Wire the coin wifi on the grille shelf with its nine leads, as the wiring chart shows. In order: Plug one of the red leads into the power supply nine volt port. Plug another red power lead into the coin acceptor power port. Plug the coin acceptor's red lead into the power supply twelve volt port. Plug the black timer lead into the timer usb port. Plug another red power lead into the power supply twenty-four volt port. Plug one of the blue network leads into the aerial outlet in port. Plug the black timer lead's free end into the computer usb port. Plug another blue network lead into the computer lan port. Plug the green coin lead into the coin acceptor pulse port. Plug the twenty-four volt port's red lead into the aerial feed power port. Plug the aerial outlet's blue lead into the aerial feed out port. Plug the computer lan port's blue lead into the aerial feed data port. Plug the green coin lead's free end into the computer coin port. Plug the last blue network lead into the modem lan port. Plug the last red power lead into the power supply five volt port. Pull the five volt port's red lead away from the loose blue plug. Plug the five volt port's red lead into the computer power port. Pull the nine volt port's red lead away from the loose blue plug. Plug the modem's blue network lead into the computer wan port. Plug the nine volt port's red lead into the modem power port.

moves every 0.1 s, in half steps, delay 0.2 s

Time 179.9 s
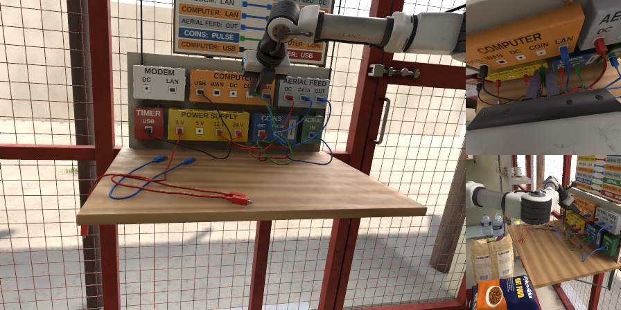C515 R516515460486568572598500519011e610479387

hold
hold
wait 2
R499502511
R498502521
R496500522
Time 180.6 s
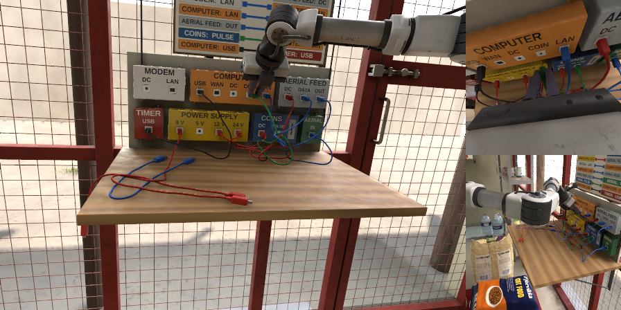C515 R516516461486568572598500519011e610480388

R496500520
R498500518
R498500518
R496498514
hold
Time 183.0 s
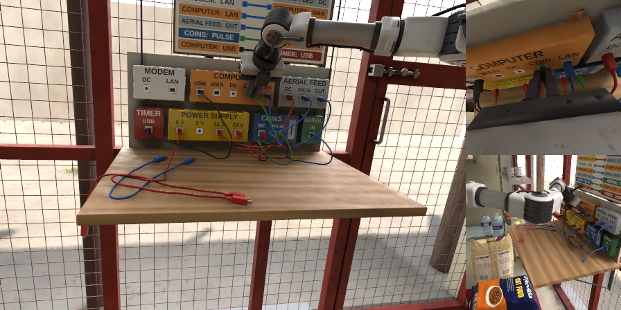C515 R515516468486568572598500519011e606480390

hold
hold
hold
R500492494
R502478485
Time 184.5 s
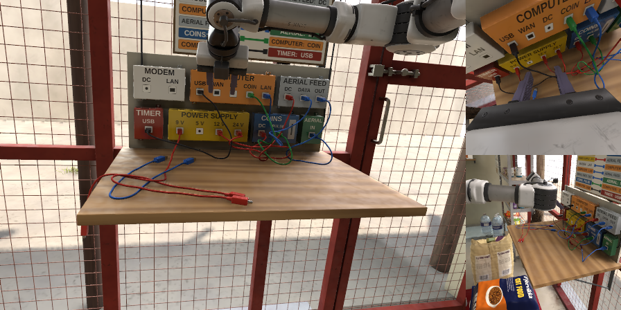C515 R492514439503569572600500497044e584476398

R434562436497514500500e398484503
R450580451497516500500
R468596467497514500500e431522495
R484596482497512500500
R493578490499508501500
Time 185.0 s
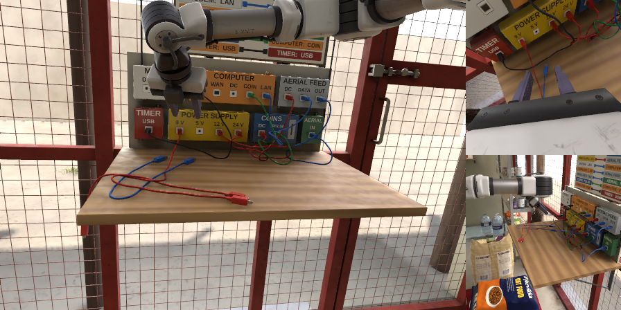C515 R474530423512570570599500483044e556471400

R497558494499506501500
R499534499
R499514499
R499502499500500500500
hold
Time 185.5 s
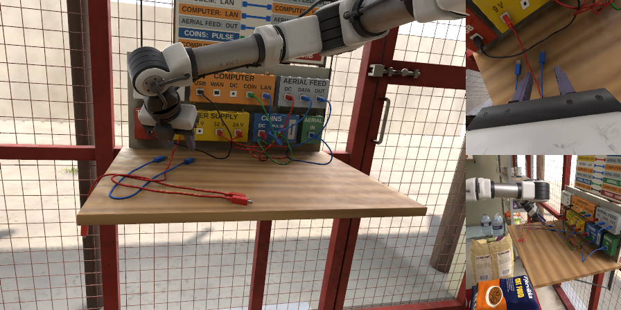C515 R473546421516571569597500477044e548479399

R500500500
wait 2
R505508517500496500490
R508518536500494500500
R511528554500490500500
R512534564500486500500
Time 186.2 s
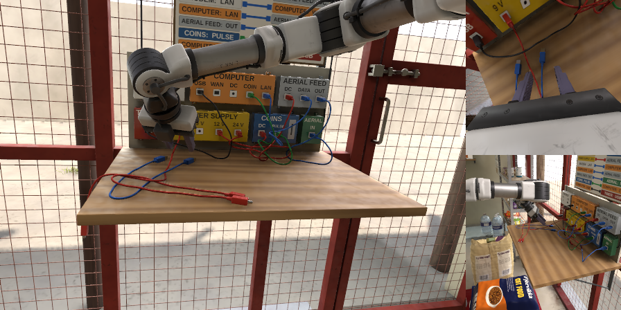C515 R473547422515571569598500478044e549479399

R511538557500488500500
R506540540500492500500
R503536519
R503526506
R500514500
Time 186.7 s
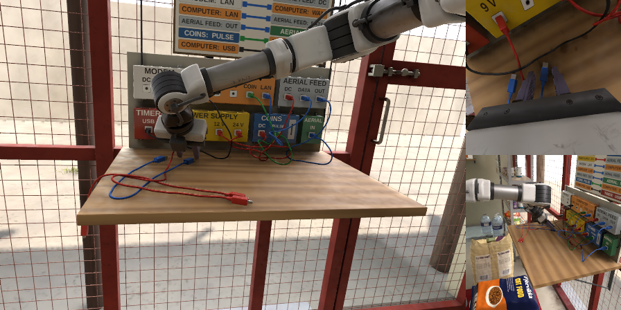C515 R475556437510571570599500487034e554482400

hold
hold
R499504499500500500466
R499502499
R499500499
hold
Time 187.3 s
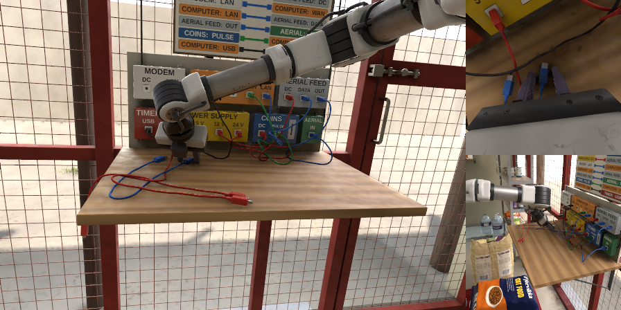C515 R476559437510570570599499487034e554483399

hold
R499498496
R498486486
R497470473
R495450462
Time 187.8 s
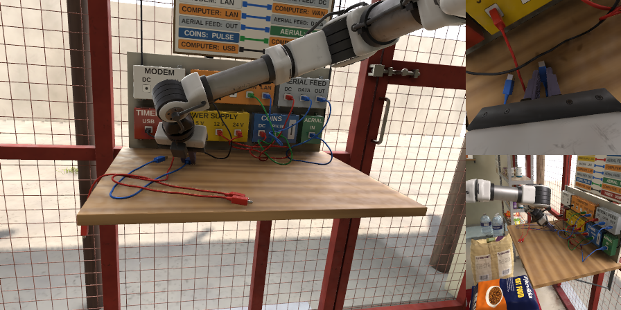C515 R475558437509570570599499487014e554483399

R495432462500498500500
R493408477500494500500
R495388494500492500500
R493376507500490500500e517424501
R486380518503486500500
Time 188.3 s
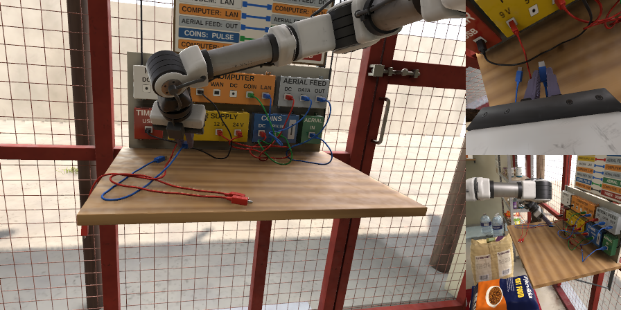C515 R474543429507570571599500490014e556475400

R464404546503474500500
R447434572504466499500
R448458582506470500500
R459478574504478502500
R477502555
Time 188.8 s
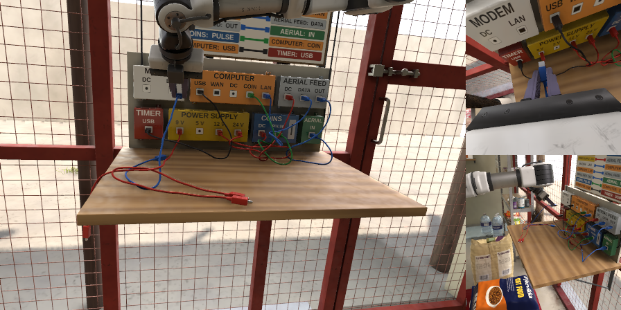C515 R467516438494570572600499509014e560460400

R490520536501496501500
R495520518
R500510506
hold
hold
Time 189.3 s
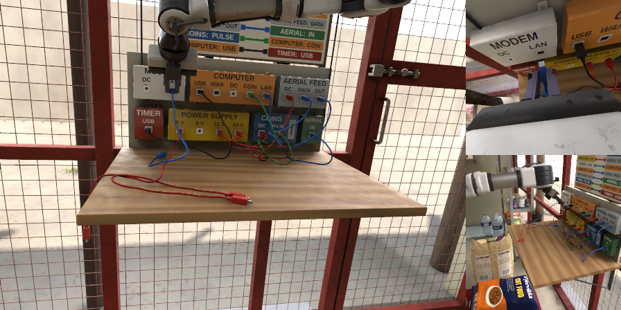C515 R461516451487568572598500519014e558461400

hold
hold
hold
hold
hold
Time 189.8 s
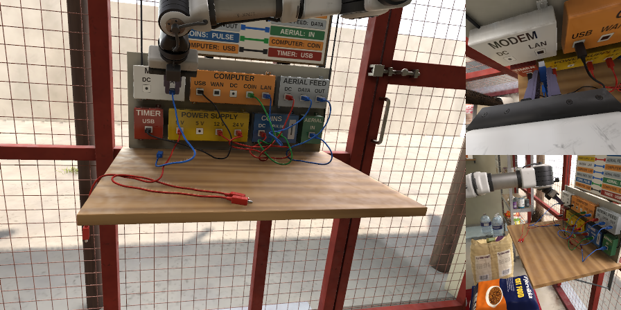C515 R461516451486568572598500519014e558462400

hold
hold
hold
hold
hold
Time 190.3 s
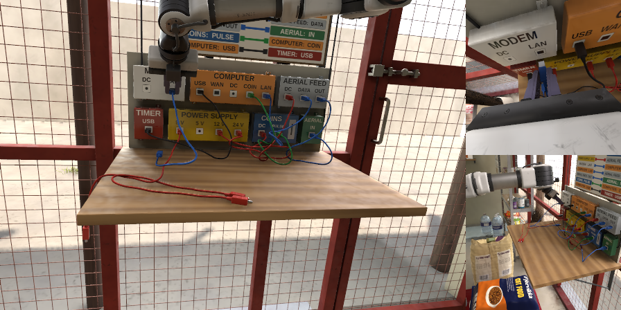C515 R461516451486568572598500519014e558462400

hold
hold
hold
hold
R498496513
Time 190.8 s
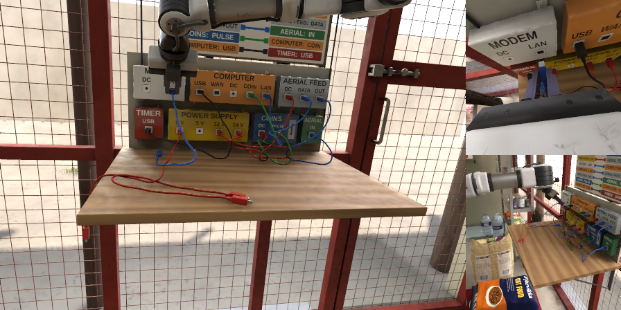C515 R461516451486568572598500519014e558462400

R496494522
R496496522
R496500520
R496500522
R496500522
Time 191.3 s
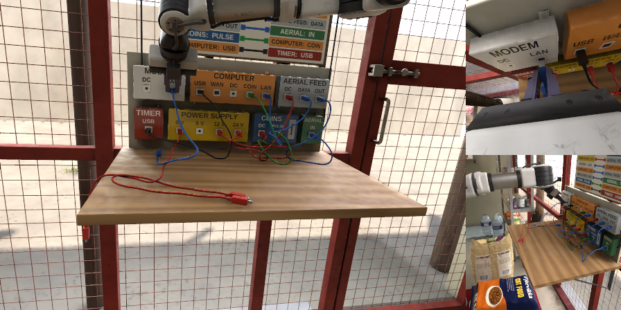C515 R460515455487568572598500519014e557462400

hold
hold
hold
R497498511
R496498517
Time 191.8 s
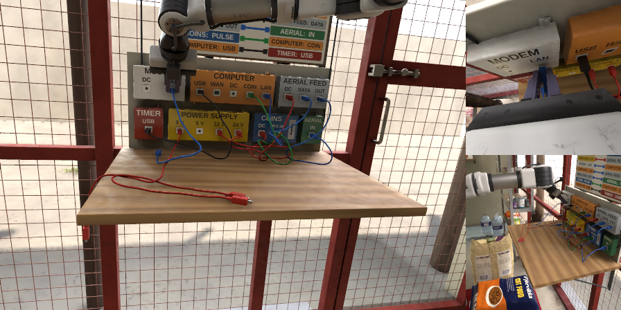C515 R460515457487569571598500518014e556462400

R496500520
R496500522
hold
hold
hold
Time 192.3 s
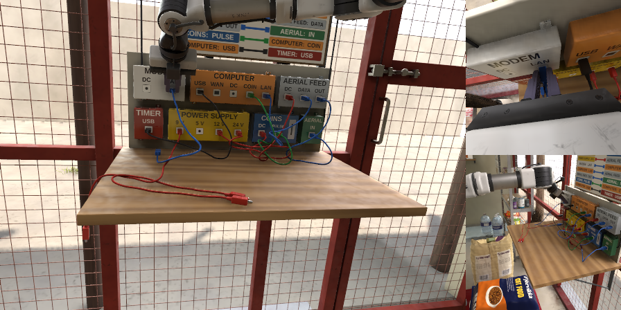C515 R459515459487569571598500518014e555463400

R497500506
R499500499
R500500497
hold
hold
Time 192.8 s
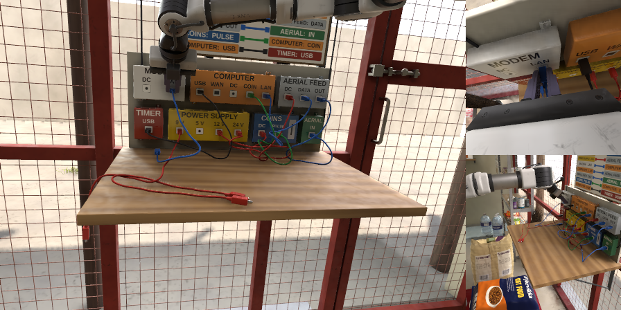C515 R459515459487569572598500518014e555463400

hold
hold
hold
hold
hold
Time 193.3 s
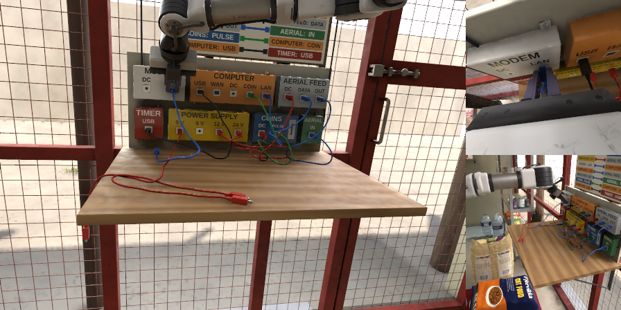C515 R459515459487568572598500518014e556463400

hold
hold
hold
hold
hold
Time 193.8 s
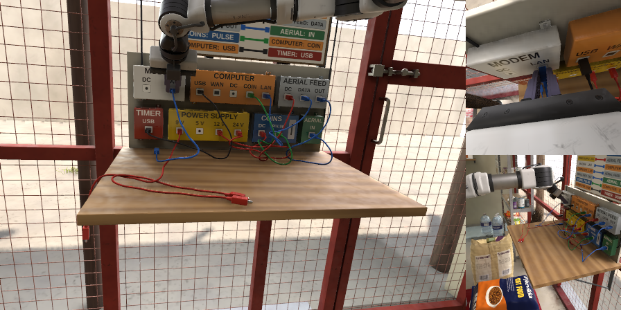C515 R459515459487568572598500518014e556463400

hold
R500500497500500500530
hold
hold
hold
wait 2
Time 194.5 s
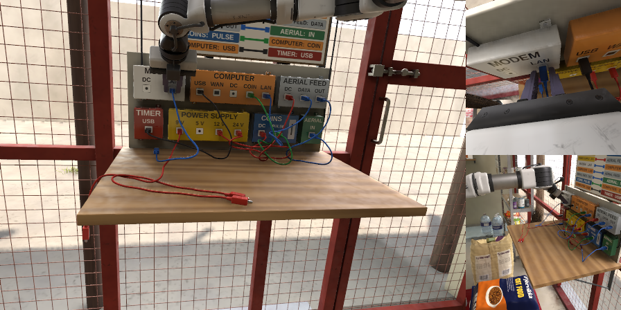C515 R459515458487568572598500519029e556463400

R501496499
R502482490
R504468478499496499500
R503462468492476497500
R499466463482454495500
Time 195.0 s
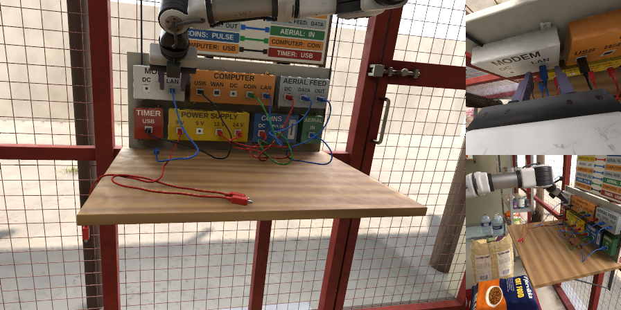C515 R460513457486568572598500519044e556462400

R497484470475436490500
R497500476472422484500
R498510477476416479500
R503514476480416478500
R506518468484414479500
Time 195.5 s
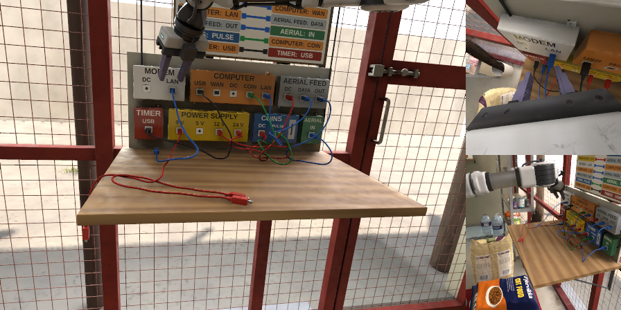C515 R460508449464583543575499566044e568458400

R510522461491414481500
R515526454497412484500
R520530447499410484500
R521534443501410489500
R524536440502410493500
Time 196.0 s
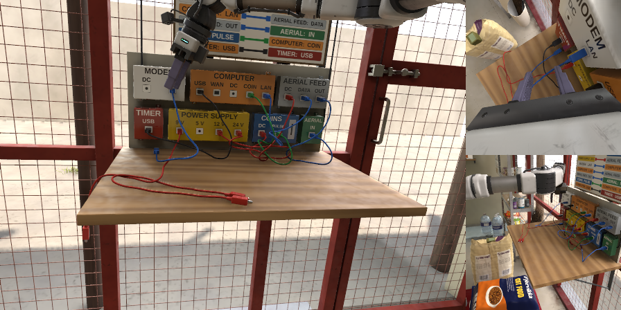C515 R463514438462593502503500600044e568465400

R529538436503412494500
R530538432502412496500
R529540431501410499500
R529540431499410501500
R530540432496410501500
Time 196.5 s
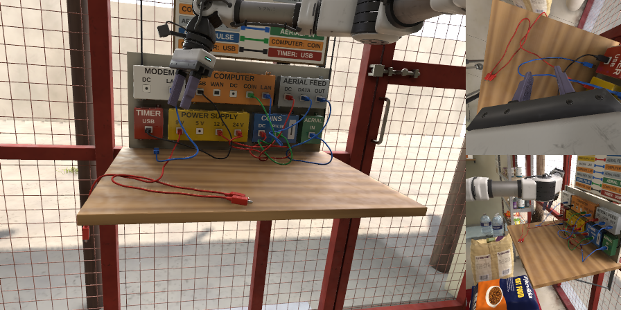C515 R470524421477595477428500569044e567472401

R532538434493410501500
R533538435490410501500
R532538436486412499500
R533536438482412495500
R534534442479414492500e453492499
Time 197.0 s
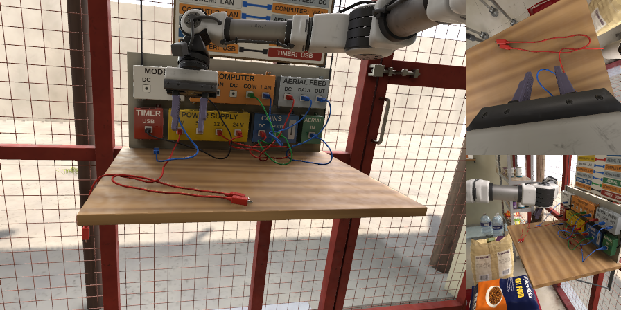C515 R479534403503592461400500492044e565479400

R534530445477414486500e432460499
R534526451477416480500e422450495
R532524458480422478500
R527522465484432477500e421466485
R520518474490448482500
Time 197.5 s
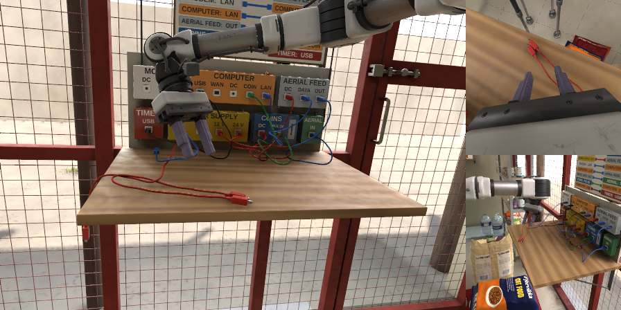C515 R488543388546580462436500423044e550475400

R514510485495466488500
R507506493496482493500
hold
R500500500
hold
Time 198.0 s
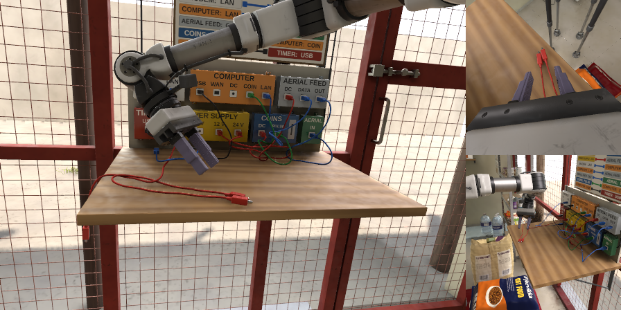C515 R492546384567570476467500406044e537472397

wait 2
R516504494501496501480
R536510486501494501500e518478505
R555514480500490500500
R566516475500488500500
R574520471500488500500
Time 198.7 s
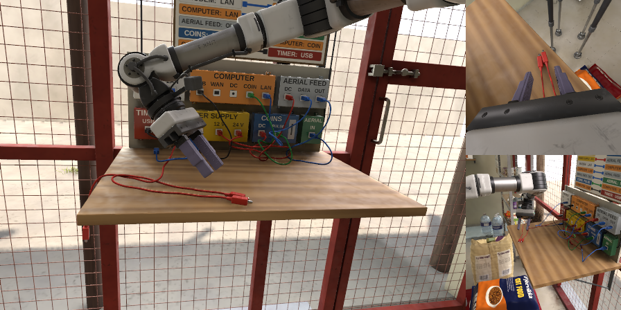C515 R495547382567571478469500405044e539470397

R574522474500488500500
R559526479500490500500
R540532485500494500500
R520532493
R504526499
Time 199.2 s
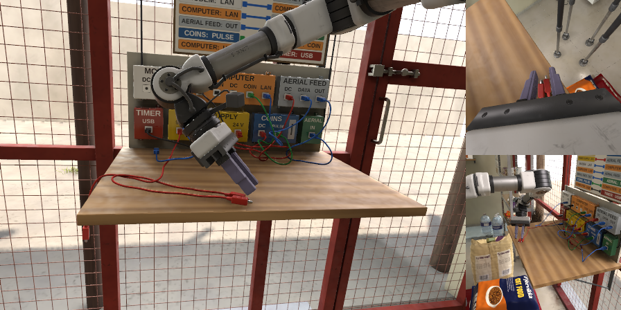C515 R514553376569571486480501402024e551468400

R487514504
R476504506
R470500506
R471502504
R477504505
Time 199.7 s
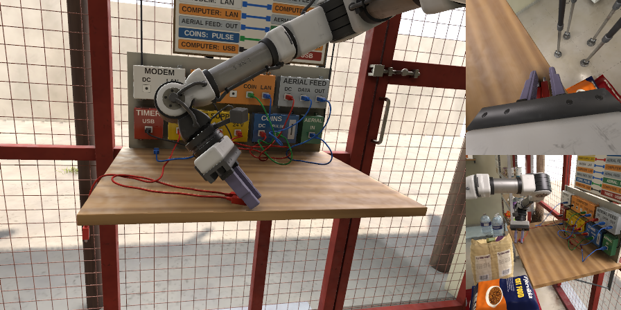C515 R514558375569571487481501402024e550472400

R481508503
hold
hold
hold
hold
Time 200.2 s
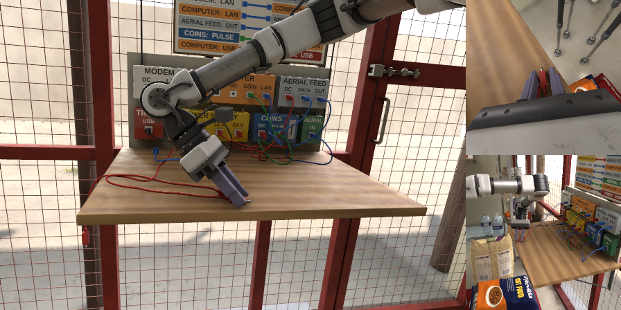C515 R509558376570570487481501402024e545473399

R490504504
R484500506
R487500506
hold
R500500500
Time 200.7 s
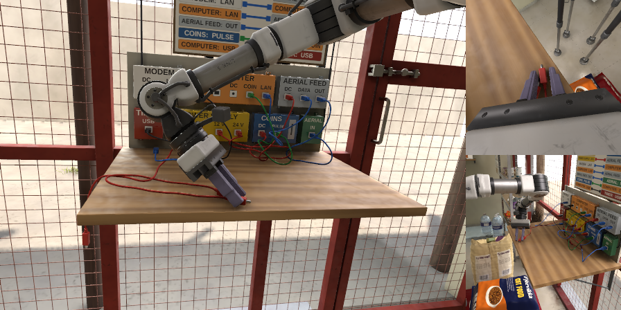C515 R507558377570571487481501402024e544473399

hold
hold
hold
R501500501500500500476
hold
hold
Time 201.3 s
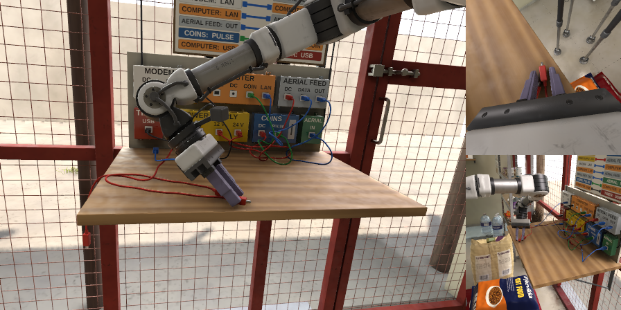C515 R506558377569571487481500402024e544473398

hold
hold
R499496501
R499480501
R499458501500504503500
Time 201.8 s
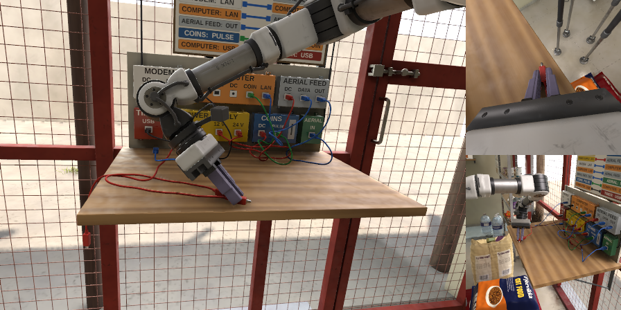C515 R506558377569571487481500402012e544473399

R494430505502522511500
R489410512507540520500
R482408519513558529500
R478414523517572533500e603438498
R477418529522580534500e605432488
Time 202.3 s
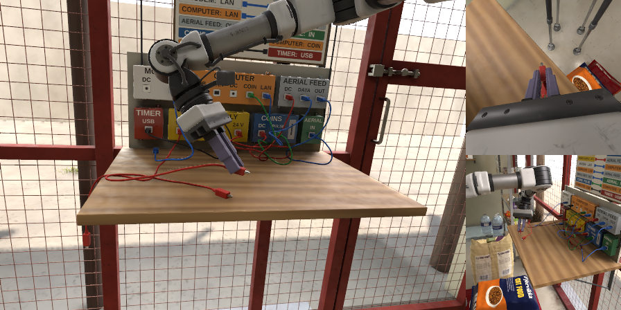C515 R505542379557579477461501408012e552464400

R477422531527580530500
R480430529529582523500
R482438525526584517500
R485450522522586510500e552470480
R488460519518588502500e543502491
